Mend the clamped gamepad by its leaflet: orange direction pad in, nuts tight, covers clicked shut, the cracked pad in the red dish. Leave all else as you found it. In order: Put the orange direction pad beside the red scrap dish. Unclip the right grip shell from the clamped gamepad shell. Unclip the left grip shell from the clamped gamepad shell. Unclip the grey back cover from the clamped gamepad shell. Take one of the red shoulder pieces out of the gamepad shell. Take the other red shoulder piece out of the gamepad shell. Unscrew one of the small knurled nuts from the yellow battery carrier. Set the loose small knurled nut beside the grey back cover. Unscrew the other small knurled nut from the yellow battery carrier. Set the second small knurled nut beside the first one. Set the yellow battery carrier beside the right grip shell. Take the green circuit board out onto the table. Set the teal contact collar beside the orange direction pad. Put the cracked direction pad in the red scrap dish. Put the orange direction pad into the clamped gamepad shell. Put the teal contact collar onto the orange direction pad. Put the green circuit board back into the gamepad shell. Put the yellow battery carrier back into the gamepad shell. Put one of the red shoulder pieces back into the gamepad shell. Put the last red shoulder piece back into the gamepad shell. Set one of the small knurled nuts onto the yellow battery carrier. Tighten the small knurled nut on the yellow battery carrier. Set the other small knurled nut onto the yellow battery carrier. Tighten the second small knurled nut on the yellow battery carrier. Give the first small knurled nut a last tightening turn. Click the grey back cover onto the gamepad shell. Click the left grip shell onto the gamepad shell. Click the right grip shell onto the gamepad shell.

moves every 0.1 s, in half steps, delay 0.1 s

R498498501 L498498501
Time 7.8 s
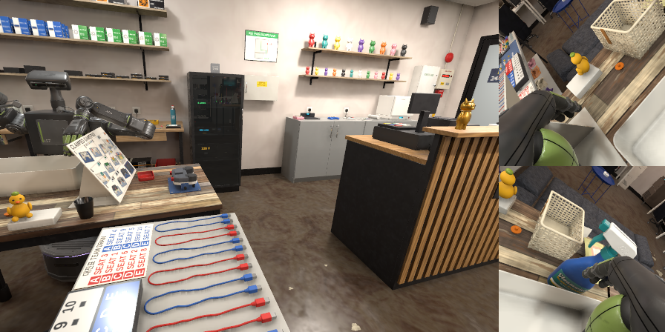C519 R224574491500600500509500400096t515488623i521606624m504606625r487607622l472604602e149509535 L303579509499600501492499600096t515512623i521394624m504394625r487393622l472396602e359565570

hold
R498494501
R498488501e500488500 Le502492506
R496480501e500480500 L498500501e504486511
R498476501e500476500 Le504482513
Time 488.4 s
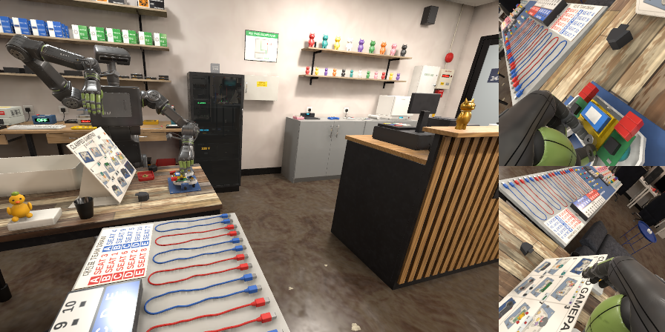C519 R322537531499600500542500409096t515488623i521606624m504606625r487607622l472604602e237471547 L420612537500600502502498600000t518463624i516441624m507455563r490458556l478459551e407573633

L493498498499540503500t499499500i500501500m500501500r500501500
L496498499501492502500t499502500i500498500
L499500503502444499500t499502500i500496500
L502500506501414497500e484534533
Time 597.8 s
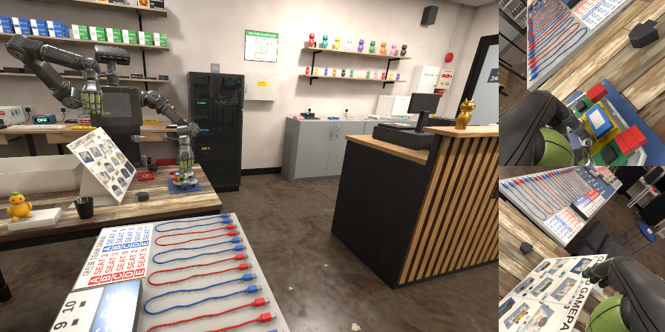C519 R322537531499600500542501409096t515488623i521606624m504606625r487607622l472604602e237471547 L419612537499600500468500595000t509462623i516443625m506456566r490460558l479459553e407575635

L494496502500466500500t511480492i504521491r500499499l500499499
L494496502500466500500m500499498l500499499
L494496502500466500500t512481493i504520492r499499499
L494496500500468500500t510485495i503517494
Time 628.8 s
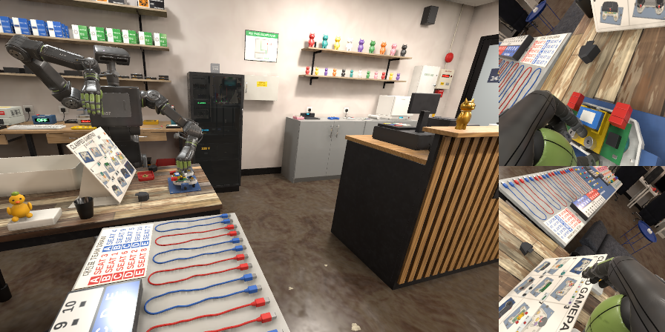C519 R322537531499600500542501409096t515488623i521606624m504606625r487607622l472604602e237471547 L419612537500600501521499598014t516475625i515436625m507456573r490460565l479461559e408572631

L496498506500400500500i500499500
L494498502499398498500t500488497i501510497m500500499r500500499l501500499
L491498499499406498500t502475492i504524492m500500497r500500497l501500497
L491496499499442498500t504464484i506534483
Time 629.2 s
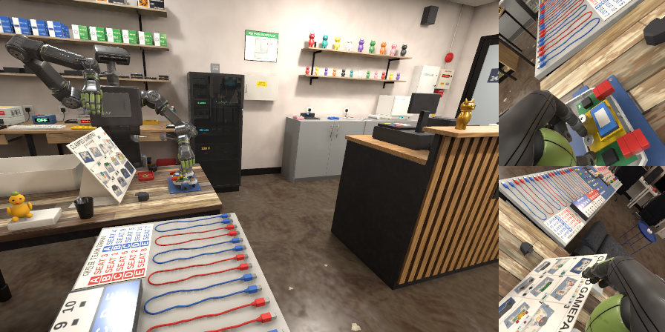C519 R322537531499600500542500409096t515488623i521606624m504606625r487607622l472604602e237471547 L419612538499600501451498587009t515470624i515437625m506456574r490460565l479461560e402580633

L493496498500486500500t507460476i509538475m500500497r500500497
L493496498500540500500m500500497r500500497l500500498
L493496498500582500500t511464478i508537476m500500497l500500498
L485496499501600502500t508481489i507530482m500500497r500500497l500500498
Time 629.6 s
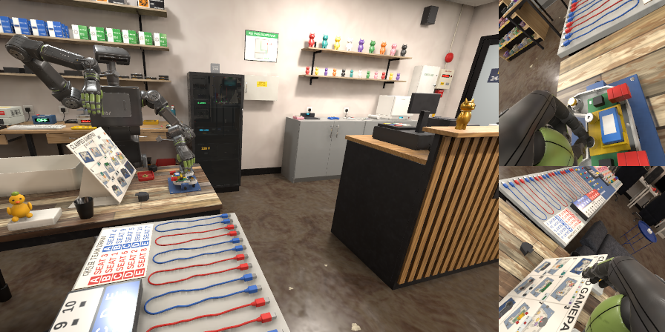C519 R322537531499600500542501409096t515488623i521606624m504606625r487607622l472604602e237471547 L420612538500600501439499579000t512448616i517447622m506456570r491460562l479461557e400581631

L483494499501602502500t504520508i498491504m500501504r499500504l500500504
L481494500501602502500t505520509i498489505m500502505
L483496499501598502500t505520508i498487504
L492498501499570503500t505518505i498488502m500500502r500500502
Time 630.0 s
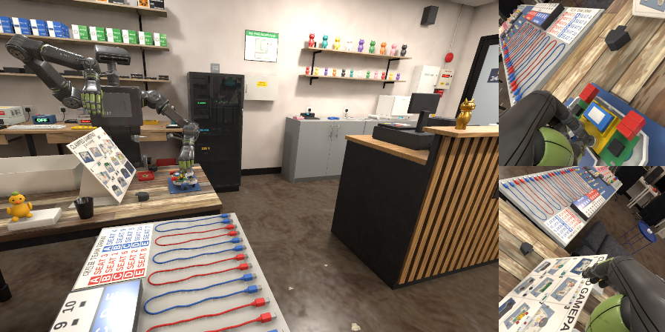C519 R322537531499600500542500409096t515488623i521606624m504606625r487607622l472604602e236471547 L420611537500600501506499600000t510455620i516441625m506457572r490460564l479461558e407573632

L497498499t505513502i499494500m500499501
L503500501500476500500t503507500r500500501
L503500501500432500500t500501500i500497499e489528529
L502500506500408500500t499497499
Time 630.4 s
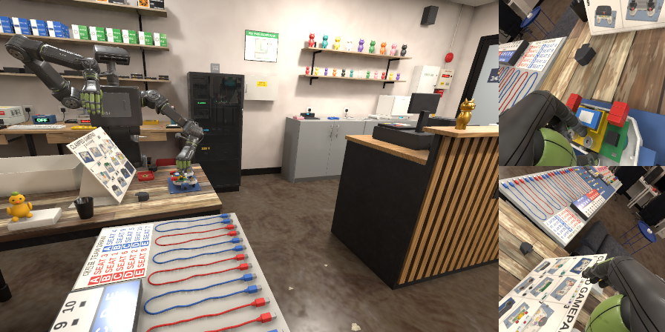C519 R322537531499600500542500409096t515488623i521606624m504606625r487607622l472604602e237471547 L419611537499600501528499596014t516474625i515434626m507457574r490460565l479461560e408571630

L500500506500402500500t499497500e474538517
L497498505499400498500t500494499i501505499
L494498500499396498500t502479494i503520494m500500498r500499498l500500498
L493498498499418498500t503469487i505531487m500500497r500500497
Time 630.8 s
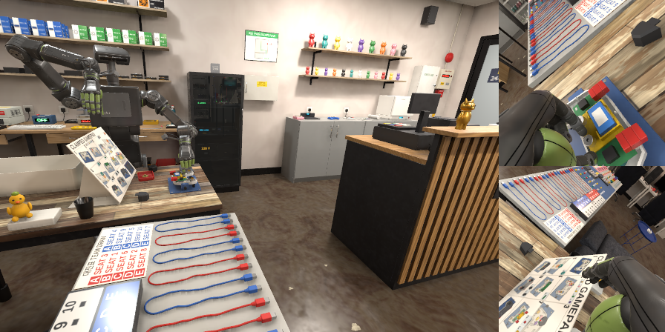C519 R322537531499600500542500409096t515488623i521606624m504606625r487607622l472604602e237471547 L419612538499600501460498592011t515471624i515434625m507456574r490460566l479461560e402579633

Lt506461477i508538477m500500497l501500497
L493494498502514499500t507461476i508538475m500500497r500500497
L493494498500564500500t509462477i508538475m500500497r500500497l501499498
L495494497500592500500t510464478i508537476m500500497l501500498
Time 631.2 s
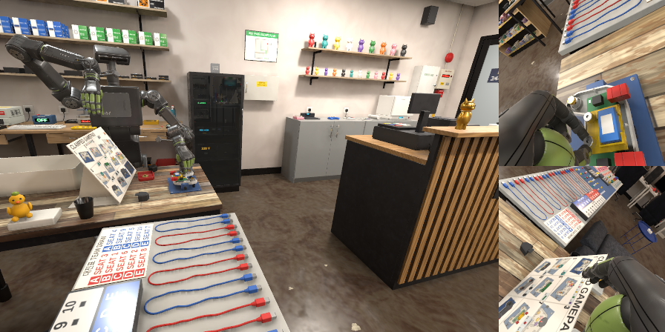C519 R322537531499600500542501409096t515488623i521606624m504606625r487607622l472604602e237471547 L419613538499600502434498575000t512461621i516443623m507456571r490460563l479460557e399583630

L491494499501600502500t510473485i507533480m500500497r500500497l500500498
L485494499501600502500t504520509i499491504m500499503r500500503l500500503
L484494501499600503500i498490505r500500503
L489494504498586501500t505524508i498485504r500500504l500500503
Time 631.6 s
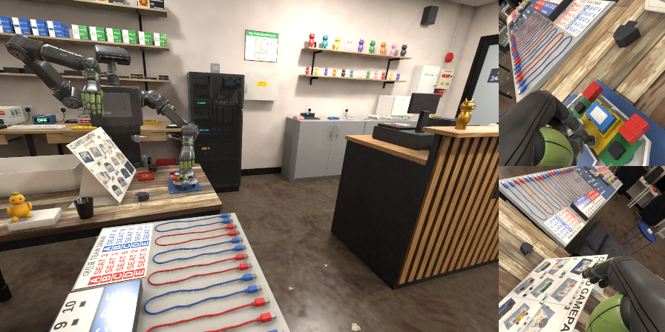C519 R323537531499600500542501409096t515488623i521606624m504606625r487607622l472604602e236471547 L420612536500600502497498600000t510448617i517446623m507456569r490460560l479460555e406575632

L496498506498550501500t506524506i498490501m500500502r500500502l500500502
L499504503501504502500t507519503i499497499r500500502
L503502501501454502500t503507501i500500499r500500502
L503500503500418500500t500499499i500501499m499501501l500501501e488530532
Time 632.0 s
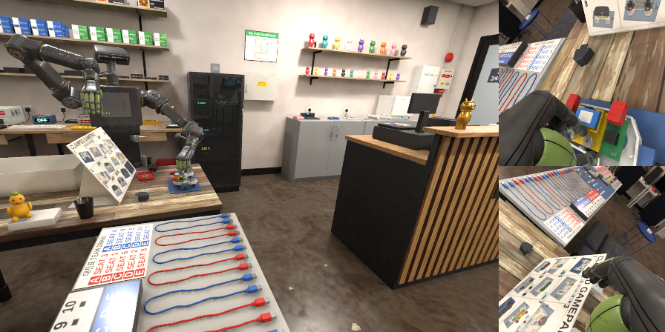C519 R322537531499600500542500409096t515488623i521606624m504606625r487607622l472604602e237471547 L419611537500600501533500595014t516474625i515434626m507455573r490460565l478460559e407572629

L502498506499404498500t498495499
L497498505499400498500i500501500m500501501
L494498502499400498500t500486497i501511497m500500499r500499499l501500499e462540481
L492498501499404498500t502474491i504524491m500500497r500500497l501500497
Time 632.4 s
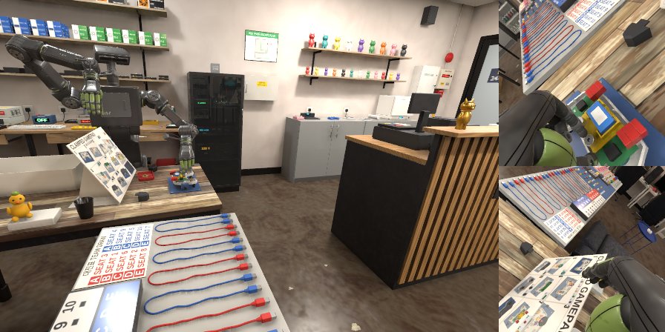C519 R322537531499600500542500409096t515488623i521606624m504606625r487607622l472604602e237471547 L419612538499600501468498595011t515472624i515436625m506456574r490460566l478461560e404578634

L492496501500440500500t505464483i507534482
L493494498500488500500t507461476i509539474m500500497r500500497l501500497
L495494497500542500500t508463477m500500497r500500497l501500497
L493494498500582500500t509463478i509537475m500500497r500500497
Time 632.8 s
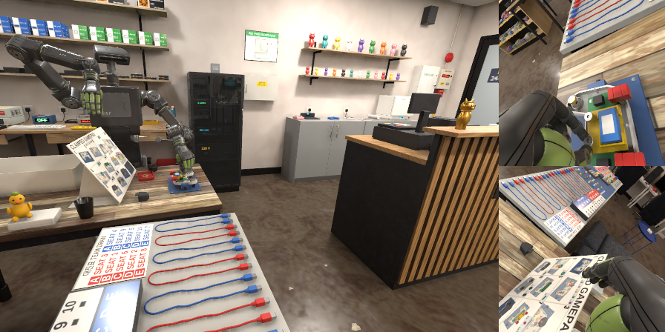C519 R322537531499600500542501409096t515488623i521606624m504606625r487607622l472604602e237471547 L419612538499600501431498572000t513462622i516443623m506456571r490460563l479461557e398583629

L490496497501600502500t509471484i507533479m500500497r500500497l500500498
L484494495501598502500t507485493i506526486m500500497r500500497l500500498
L482492498498564501500t504519509i498491504m500500506r500500505l500500504
Lt505519508i498489504
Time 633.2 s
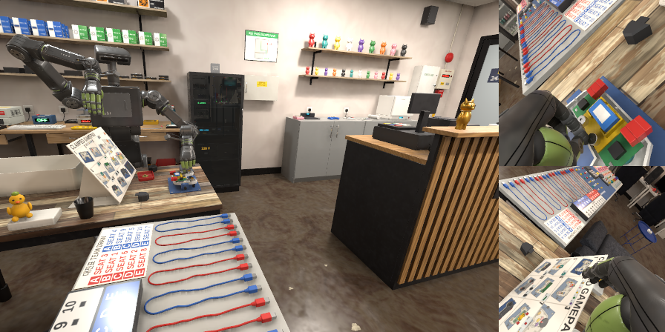C519 R323537531499600500542501409096t515488623i521606624m504606625r487607622l472604602e236471547 L421612537500600502487498599000t510447616i517448622m506456567r490460559l479461554e405576633

L484496503499508503500r499499504l500500504
Lt506513504i499495501r500500502l500500502
Lt507508502i500499500r500499502
Li500501500l500500501
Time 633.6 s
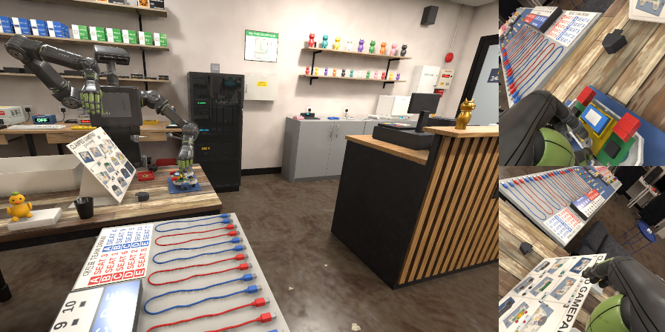C519 R321537531500600500542500409096t515488623i521606624m504606625r487607622l472604602e236471547 L418611537499600501499499600005t513466624i515438626m506456574r490460565l479461559e406575633

Lt500499500i500502500
Li500502500
Lt499500500i500498500
L498494501i500498499
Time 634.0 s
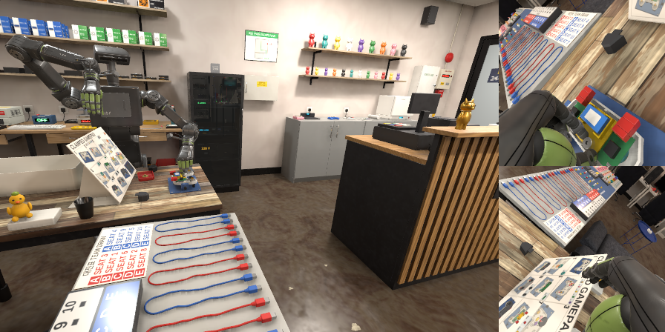C519 R322537531499600500542501409096t515488623i521606624m504606625r487607622l472604602e237471547 L418612537499600500499500600006t516468625i515439626m506456574r490459566l479461559e406575633

L498488501i500497499
L498484501
L498484501
L498484501i500500501
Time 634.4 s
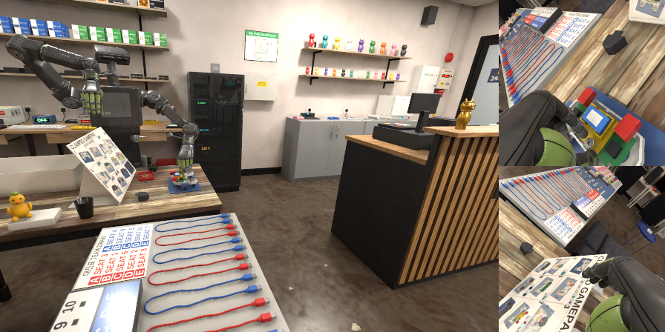C519 R322537531499600500542500409096t515488623i521606624m504606625r487607622l472604602e237471547 L419610537499600501499499600008t515469625i516437625m506456574r490459566l479461560e406575633

L498484501t500501500i500499501
L498488501
hold
hold
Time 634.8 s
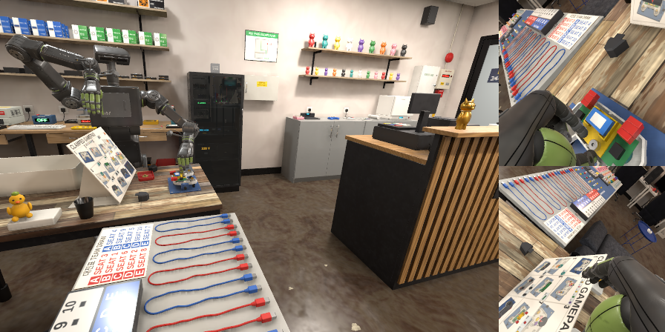C519 R322537531499600500542500409096t515488623i521606624m504606625r487607622l472604602e237471547 L419608537499600501499499600009t515470625i516436626m506456574r490459566l479461560e407574633

L496500501
L494506502500498500500
L494512500
L496514499
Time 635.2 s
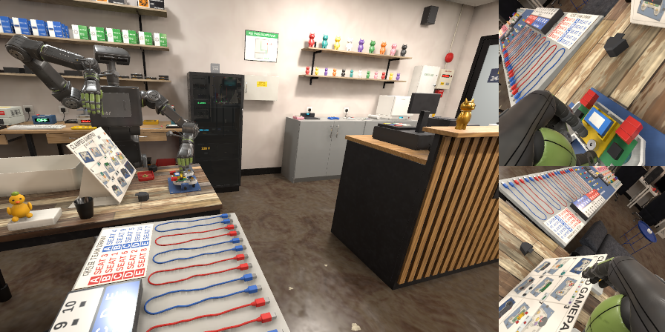C519 R322537531499600500542500409096t515488623i521606624m504606625r487607622l472604602e237471547 L418609537499600501498499600010t515470625i516436626m506456574r490459566l479461560e406575633

L498512501
L499508503
hold
hold
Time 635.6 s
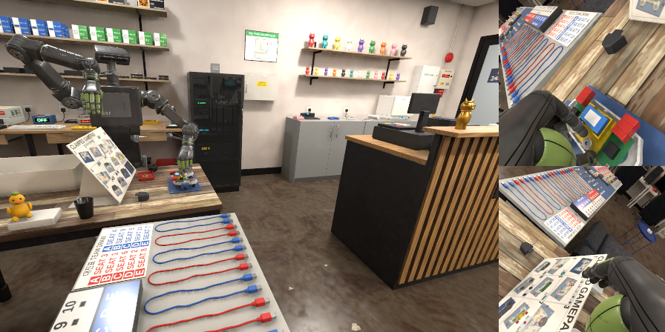C519 R322537531499600500542500409096t515488623i521606624m504606625r487607622l472604602e237471547 L418612537499600501498499600010t515470625i516436626m506456574r490459567l479461560e406576633

L498498501
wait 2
Li499500500
L501498502500482500500
L506498504500446500500
L501498504502422499500t500499500i500502500
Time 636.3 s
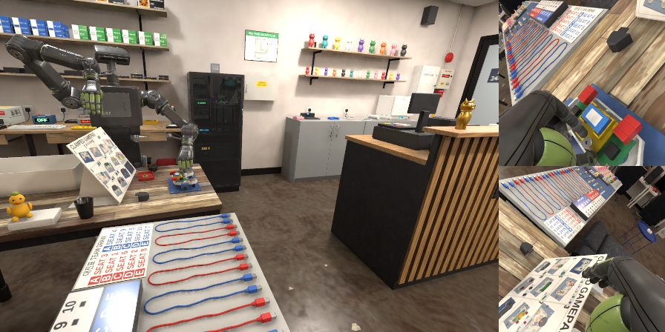C519 R322537531499600500542500409096t515488623i521606624m504606625r487607622l472604602e237471547 L419612537499600501487499599009t515470625i515436626m506456574r490459567l479461560e405576633

L492498501501416497500
L489498498499436498500t500496499i500504499r500500499
L493498498500470500500t501487496i502512496m500501498r500500498l500500499
L498498501500506500500t503478493i504521492m500500497r500500497l501500497
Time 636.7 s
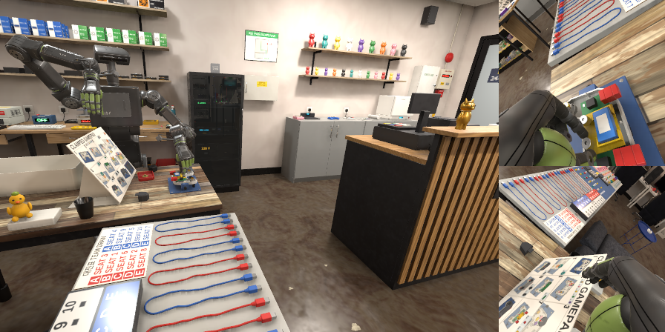C519 R322537531499600500542500409096t515488623i521606624m504606625r487607622l472604602e237471547 L418612537499600501441499580006t514468624i515439625m506456574r490459566l479461559e400581631

L498498501500536500500t503477492i504522491m500500497r500500497
L498496501500554500500t502486495i502514495m500500497r500500497l501499497
L498496501500562500500t502490497i501510497m500500497r500500497l501500497
L498496501500562500500t502489496i502511496m500500497r500500497l500500498
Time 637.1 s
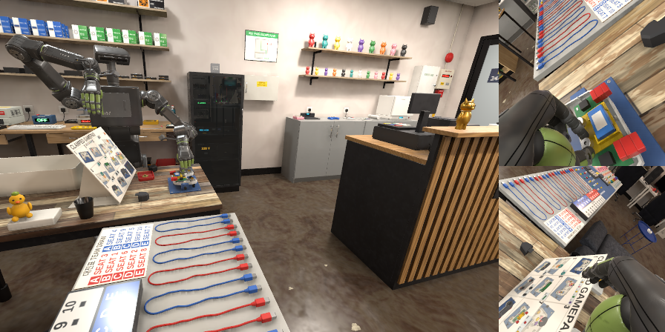C519 R322537531499600500542500409096t515488623i521606624m504606625r487607622l472604602e237471547 L418612537499600501465498594001t515465624i516441625m506456570r490460562l479461556e403579633

L498498501500562500500t502486495i502514495m500500497r500500497l500500498
L498496501498546501500t501493498i501508498m500500499r500500499
L498496501497520499500t500499500i499500500m500500502r500500502l500500501
L501496502499484498500t500502500i500497500m500500502r500500502
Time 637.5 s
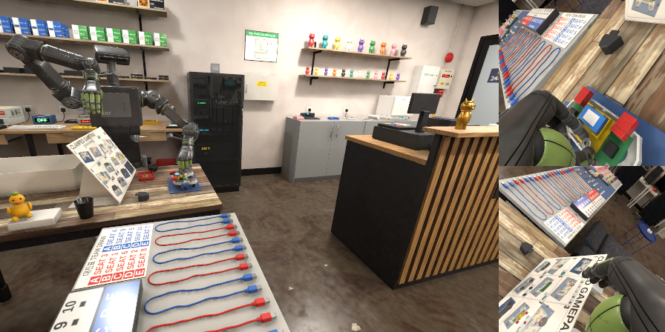C519 R322537531499600500542500409096t515488623i521606624m504606625r487607622l472604602e237471547 L418612537499600500502500600002t515466624i516441625m506456568r491460560l479461554e406575633

L506498504500444500500t500502500
L503498503500418500500t500500499i500499500
L494498500500410500500
L489498498500428500500t501498500i500501500m500501505r499500504l500500504
